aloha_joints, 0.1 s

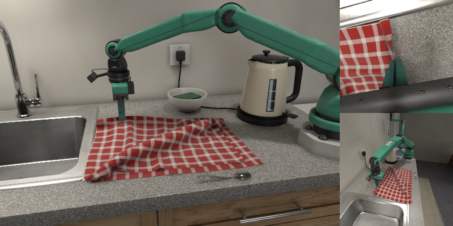R joints -22 62 49 69 156, 594 243 44, 0 0 -100, 72 -69 0, 2. Camera -6 842 400, 52 -76 -38, -83 -56 -1
[-0.389, 1.075, 0.853, 1.212, 2.728, 0.02]

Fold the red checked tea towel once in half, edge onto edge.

[-0.365, 1.118, 0.809, 1.214, 2.704, 0.05]
